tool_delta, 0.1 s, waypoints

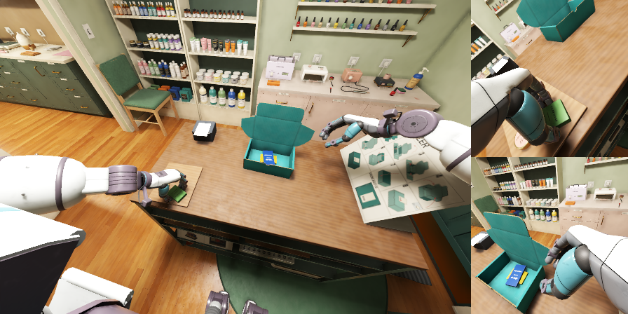R 382 442 489, -62 78 1, 7 3 100, 36, tips 21 30 153, 30 86 154, 6 86 154. L -263 630 348, 0 100 0, -58 1 -81, 48, tips 21 -20 153, 30 -88 155, 6 -89 155. Base. Head 14 49. Camera 660, 0 75 66, 100 0 0

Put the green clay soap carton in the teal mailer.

R500500499500499501499t500500500i500499500m500501500 L494492460500500500485t501489499i500505499m500503499 B500500500 E499499
